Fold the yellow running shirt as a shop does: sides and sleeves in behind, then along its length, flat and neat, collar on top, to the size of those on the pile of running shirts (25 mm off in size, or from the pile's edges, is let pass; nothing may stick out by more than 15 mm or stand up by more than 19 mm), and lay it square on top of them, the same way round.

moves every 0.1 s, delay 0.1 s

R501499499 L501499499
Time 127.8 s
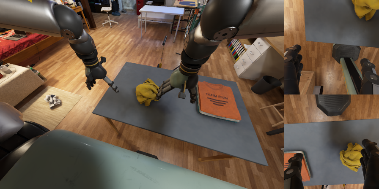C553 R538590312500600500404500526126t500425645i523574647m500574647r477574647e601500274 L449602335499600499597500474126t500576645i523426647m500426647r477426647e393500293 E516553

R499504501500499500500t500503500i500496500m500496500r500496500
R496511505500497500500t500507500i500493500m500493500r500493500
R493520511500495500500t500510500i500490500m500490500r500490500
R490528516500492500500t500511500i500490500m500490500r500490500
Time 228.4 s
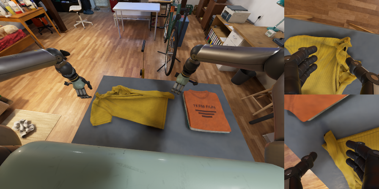C555 R568649366493600504453500412064t500458645i523540646m500540646r477540646e606545303 L400651354514599500499500600063t500541645i523460647m500460647r477460647e372550288 E505555

R483508468500497499500t500511500i500489500m500489500r500489500 L508507477500501502500t500488500i500512500m500511500r500511500
R481510465499496499500i500494500m500493500r500493500 L508508474500501502500t500495500i500503500m500503500r500503500
R481511464499496499500t500509498i500496499 L509508475500502502500t500491498i500505499m500505499r500505499
R481510465499496499500t500501500i500499500r500499500 L509509475500502503500t500498500i500502500m500502500r500502500
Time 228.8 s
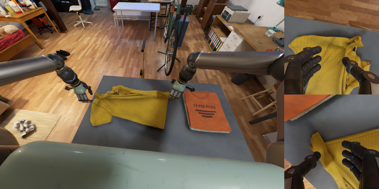C555 R561652353494600503457500410045t500467645i523530647m500530646r477530646e609545302 L403654345511599500501500600044t500532645i523470647m500470647r477469647e369552283 E505555

R481510465499496499500t500503500i500496500m500497500r500497500 L509509475t500495500i500505500m500505500r500505500
R481510465499496499500t500505500i500498500e494504504 L509508475500501502500t500499500i500501500m500501500r500501500
R481510465499496499500t500518495i500491498m500491498r500491498 L509508475500501502500t500487496i500507498m500507498r500507498
R481510465500496499500t500501500i500499500m500498500r500498500 L509509474500502502500t500499500i500501500m500502500r500501500
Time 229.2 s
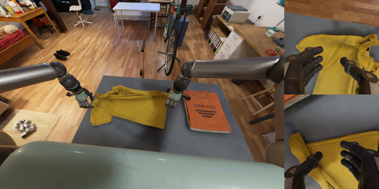C555 R552657338496600502463500407038t500471645i523527646m500527646r477527646e609547302 L407658335507600500503500600037t500528645i523473647m500473647r477472647e367553279 E505555

R482511466500496499500t500506499i500496500m500496500r500496500 L509509475500502503500t500496500i500502500m500502500r500502500
R481510465499496499500t500493502i500502501m500502501r500502501 L509508475t500504502i500499501m500499501r500500501
R481510465499496499500 L509508475500501502500t500503501
R481510465499496499500e484509509 L509509475500502502500
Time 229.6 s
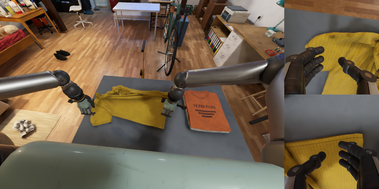C555 R544662323498600501468500405027t500478644i523523646m500523646r477523646e605551305 L410663324504600499506500600031t500524644i523475646m500475646r477475646e365555276 E505555

R482510467499496499500e481507510 L508509476500502502500
R486508473499497499500e484508508 L507506480500501502500e500500501
R490505480500498499500 L505504485
R495502489 L504501492
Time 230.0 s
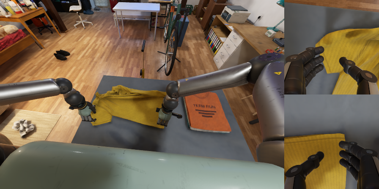C555 R536666310500600500474500403033t500474645i523525646m500525646r477525646e599555308 L414666314501600499508501600033t500526645i523475647m500475647r477475647e365556275 E505555

hold
hold
hold
hold
hold
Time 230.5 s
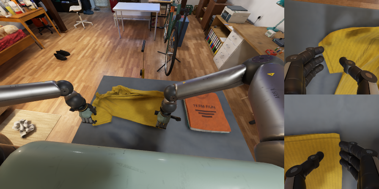C555 R534667307500600500475500403034t500473645i523525646m500525646r477525646e597556309 L414667312500600499508501600033t500526645i523475647m500475647r477475647e365556275 E505555

R501500500 L500500500
L500500501
hold
hold
hold
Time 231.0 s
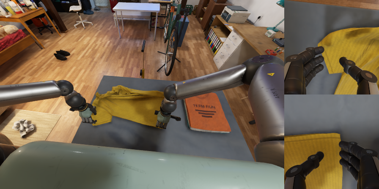C555 R534668308500600500475500403034t500473645i523525646m500525646r477525646e597556309 L414667313500600499508501600033t500526645i523475647m500475647r477475647e365556275 E505555

R501504499 L501503498
R501510499 L502509498
R500516499 L503516497
R500520500 L503520497
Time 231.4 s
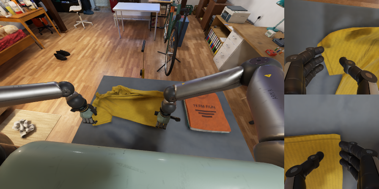C555 R534671308500600500475500403034t500473645i523525646m500525646r477525646e597558309 L415670313500600499508501600033t500526645i523475647m500475647r477475647e365557276 E505555

R501522499 L503521497
R501521499 L504521497
R501517499 L504517497
R501512499 L502511498
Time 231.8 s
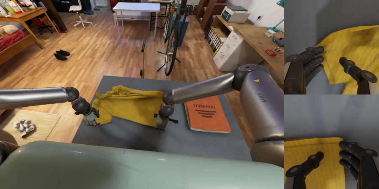C555 R534680308500600500475500403034t500473645i523525646m500525646r477525646e595564309 L416680311500600499508501600033t500526645i523475647m500475647r477475647e367561280 E505555

R501506499 L501505498
hold
hold
Rr500501501
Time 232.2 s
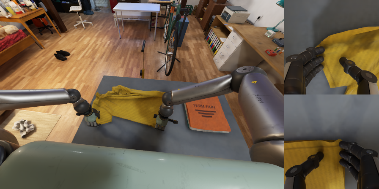C555 R534682308500600500475500403034t500473644i523525646m500525646r477524646e595566309 L416682312500600499508501600033t500527645i523476646m500475647r477475647e368562281 E505555

Rt500501501i500500501m500499501r500500501 Lt500498500i500500501m500502500r500502500
Rt500504501i500496501m500496501r500496501 L501500499501500500500t500495500i500503501m500505500r500505500
hold
R501504499t500505500i500496500m500495500r500495500 Lt500495500i500504500m500505500r500505500
Rt500506500i500495500m500494500r500494500 L501501500500500500500t500495500i500504500m500505500r500505500
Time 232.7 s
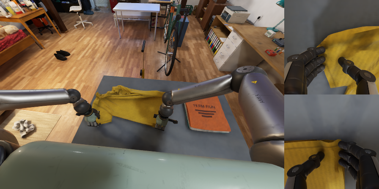C555 R534681308500600500475500403029t500475645i523522647m500522647r477522647e595566309 L416682312500600500508500600026t500523645i523478646m500479647r477479647e368562281 E505555

Rt500506500i500495500m500494500r500494500 Lt500495500i500504500m500505500r500505500
Rt500506500m500495500r500495500 Lt500495500i500504501m500505500r500505500
Rt500506500i500496501m500495500r500495500 Lt500495500m500505500r500505500
Rt500506500i500496501m500495500r500495500 Lt500495500i500504501m500505500r500505500
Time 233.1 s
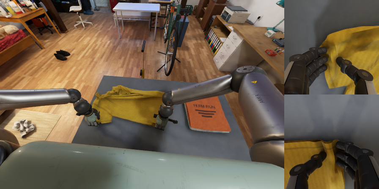C555 R534681308500600500475500403019t500480645i523518646m500517647r477516647e595566309 L416682312500600499508501600016t500518645i523482646m500484647r477484647e368562282 E505555

Rt500506500i500496500m500495500r500495500 Lt500495500i500504500m500505500r500505500
Rt500506500i500495500m500495500r500495500 Lt500495500i500504500m500505500r500505500
Rt500506500i500495500m500495500r500495500 Lt500495500i500504500m500505500r500505500
Rt500501500m500495500r500495500 Lt500495500i500504501m500505500r500505500
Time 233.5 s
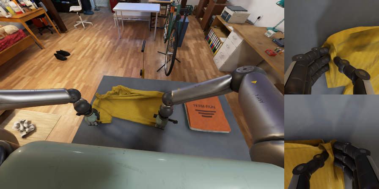C555 R534681308500600501475501403009t500485645i523513646m500512647r477511647e595566309 L416682312500600499508501600006t500513645i523486646m500489647r477490647e368562282 E505555

Ri500496501m500495500r500495500 Lt500495500m500506500r500505500
Ri500496501m500495500r500495500 Lt500494500i500504501m500506500r500505500
Ri500496501m500494500r500495500 Lt500494499i500504500m500507499r500506499
Ri500495500m500494500r500494500 Lt500498499i500505500m500503499r500506500
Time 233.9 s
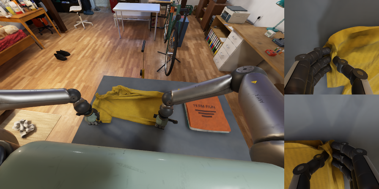C555 R534681308500600500475500403005t500485645i523508647m500508647r477506647e594566310 L416682312500600500508500600001t500511646i523490647m500492648r477495647e368562282 E505555

Ri500495500m500494500 Li500505500
Ri500495500m500494500 Li500505500
Rt500502499i500500499m500498499r500499499 Li500505500
Rt500508497i500498499m500496498r500496498 Li500505500
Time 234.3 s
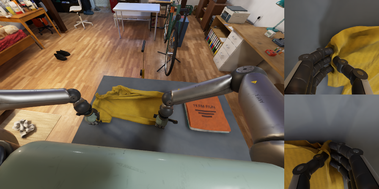C555 R534681308500600500475500403002t500484645i523502646m500504647r477501647e595566310 L416682312500600500508500600001t500512646i523496646m500492648r477499647e368562282 E505555

Rt500514495i500496498m500494497r500493497 Lt500494498i500501500m500504499r500503499
Rt500517493i500494497m500491496r500492496 Lt500489495i500502498m500507497r500505497
Lt500483492i500504497m500510496r500508496
Ri500496498 Lt500483492i500505497m500511495
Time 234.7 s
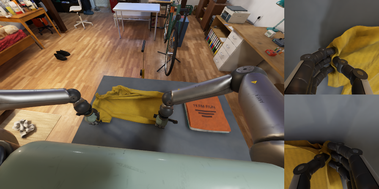C555 R534682308500600501475500403000t500487645i523499644m500505647r477497645e595566309 L416682312500600500508500600001t500511646i523499645m500492648r477501646e368562281 E505555

hold
Rr500497499
hold
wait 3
R502502498499500500500 L500496500
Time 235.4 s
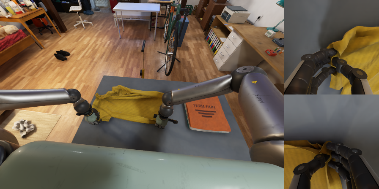C555 R534682308500600501475501403000t500487645i523498644m500505647r477496645e595566309 L416682312500600500508500600000t500509645i523502643m500491647r477505644e368562281 E505555

R502500499498500500500 L501490502
R502496500498500500500 L502483505
R502493500498500501500 L502478507
R502491501498500501500 L503476508e502489504
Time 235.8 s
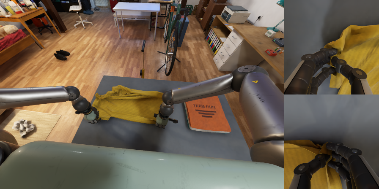C555 R535680308500600498475498403000t500489644i523497643m500506647r477496645e595566309 L417677313500600500508500600000t500508645i523503643m500490648r477506644e368561280 E505555

R501491502498500501500 L504477508
R501492502497500501500 L504478511
R502493502497500501500r500497499 L503480512498501501500
R502493503497500501500 L504481513497502501500
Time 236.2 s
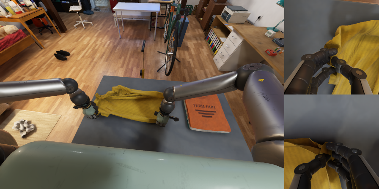C555 R535677309498600494475493403000t500489644i523497643m500507647r477496644e597563308 L418666319500600499509501600000t500507645i523503643m500490648r477506644e368556282 E505555

R502494504497500500500 L505481515498502501500
R502494504497500500500 L505482516498502501500
R502494503497500501500 L505483517497502501500
R502495503497500501500 L506485517497502501500
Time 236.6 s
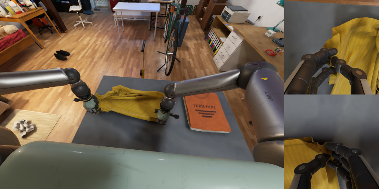C555 R535674311497599489475489404000t500489644i523497643m500507647r477495644e598561308 L420659326499600495512505599000t500507645i523503643m500490648r477506644e372553288 E505555

R502496505497500501500 L506486518498502501500
R502496505496500501500 L506488520498502501500
R503496505496500501500e499495501 L506490521497502501500
R503497506496500501500e498496501 L507492521497502500500e518495520
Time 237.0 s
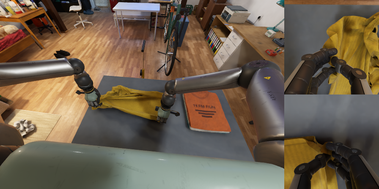C555 R536672313496599484475483405000t500489644i523497643m500507647r477495644e598560308 L421654334497600491514509599000t500507645i523503643m500490648r477506644e376551293 E505555

R503498506496500501500e498498501 L507494521498502500500e519493520
R502498506496500502500 L507496521498502501500e523492522
R503499506496500502500 L507498522498502501500e526491523
R503500507497500501500 L507499523498502501500
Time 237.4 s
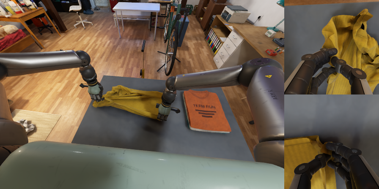C555 R537671317494597477476476406000t500489644i523497643m500507648r477495644e597558309 L424652345497599487518514597000t500507644i523503643m500490648r477506644e386547304 E505555

R503501507496500501500 L507501523498503500500
R502501507496500501500 L507504521497503500500
R502502507496500501500 L507506521497503501500
R503502506496500501500 L507507521498503501500
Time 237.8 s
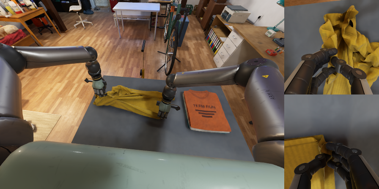C555 R537672319492596472476471407000t500489644i523497643m500507648r477495644e596559309 L427654354496598483521518596000t500507644i523503643m500490648r477506644e394547310 E505555

R503502506496500501500 L506508520498502500500
R503503506497500501500 L506510519498502500500
R502503506497500501500 L506512518498501501500
R502503506497500501500 L506513518498500501500
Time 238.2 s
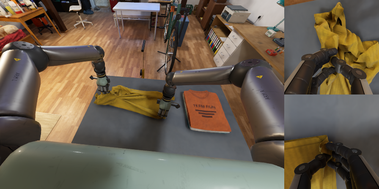C555 R538673322491594467476465409000t500489644i523497643m500507648r477495644e593560310 L429658363495598479525522595000t500507644i523503643m500490648r477506644e406551317 E505555

R502504505497500501500 L505514517
R502504504496500501500 L505515516499500501500
R502503504496500501500 L505514515498500501500
R502503504 L505512512
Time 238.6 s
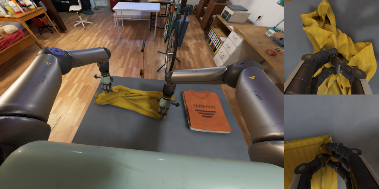C555 R539675325490592461477460411000t500489644i523497643m500507648r477495644e589562311 L431665371494597476524525594000t500507644i523503643m500490648r477506644e422558322 E505555

R502502502499500500500 L504507508
R501500500499500500500 L502502503
hold
hold
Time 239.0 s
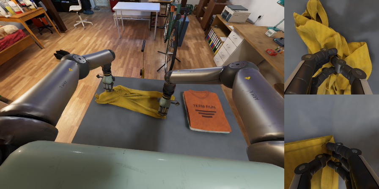C555 R539676326489591459477458412000t500490644i523497643m500507648r477495644e587563311 L432668375493597475524526594000t500507644i523503643m500489648r477506644e435566324 E505555

R500500499
hold
hold
L500498496
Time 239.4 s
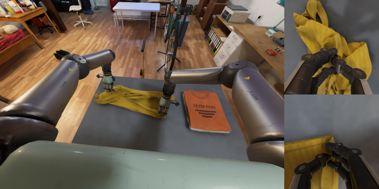C555 R539676326489591459477458412000t500490644i523497643m500507648r477495644e587564311 L432668375493597475524526594000t500507644i523503643m500489648r477506644e435566324 E505555

L500498495
hold
L500499496499500500500
hold
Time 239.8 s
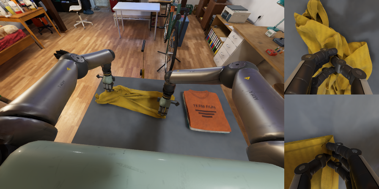C555 R539676326489591459477458412000t500490644i523497643m500507648r477495644e587564311 L432668374493597475524526594000t500507644i523503643m500489648r477506644e434565324 E505555

hold
hold
hold
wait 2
R501499501 L500499498i500499500r500501499
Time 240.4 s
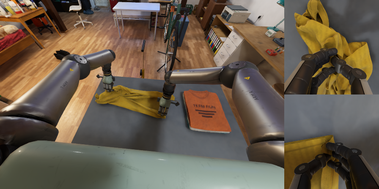C555 R539676326489591459477458412000t500490644i523497643m500507648r477495644e587564311 L432668374493596474524526593000t500507644i523503643m500489648r477506644e436566324 E505555

R501499502t500504497i500508502m500497497r500508501 L501499499t500497497i500491502m500505497r500492502
R501498503t500488500i500523503m500514499r500521502 L501500499t500514500i500480503m500489499r500480503
R501498503t500477501i500527503m500523499r500534502 L501500499t500527501i500468504m500480499r500468503
R501498503t500474502i500529502r500527502 L501499499t500529501i500474502m500477499
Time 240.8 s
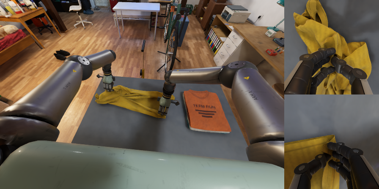C555 R539676327489591459477458412002t500489643i523504645m500509647r477501645e586563312 L432668375493596474524527593001t500508644i523496645m500489647r477500645e438567324 E505555

R501498502t500482501m500517500r500521501 L501498499t500520500i500480500m500484499r500481500
R501497502t500491500r500512500 L501497499t500510500i500490500r500486500
R501497502 L501496498i500495500
R501497502 L501496498
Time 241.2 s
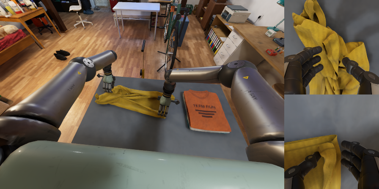C555 R540675329489591459477458412048t500466645i523532647m500532647r477531647e585563312 L432668376493596474524527593049t500534645i523468647m500467646r477471647e441569324 E505555

R501496502 L500496498
R501496502 L501496498
R501497502 L501496498
R501498501
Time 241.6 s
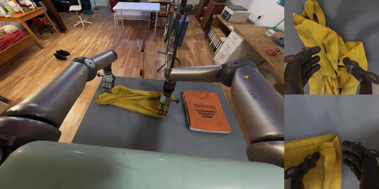C555 R540674330489591459477458412050t500465645i523532647m500533647r477533647e585562312 L432667377493596474524527593050t500534645i523468647m500467646r477467647e442569324 E505555

L500498497
hold
hold
hold
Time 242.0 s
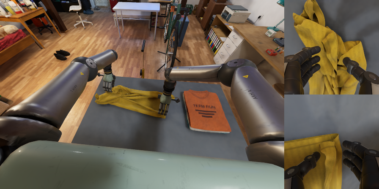C555 R540674331489591459477458412050t500465645i523532647m500533647r477533647e585562312 L433667378493596474524527593050t500534645i523467647m500467646r477467647e442569324 E505555

hold
hold
R500499498
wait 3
R501493499503500499500 L499493495502500500500e485487502
R501486499507500498500 L497485494503500499500e467472502
R501479498510500498500 L493476492505500498500e452466499
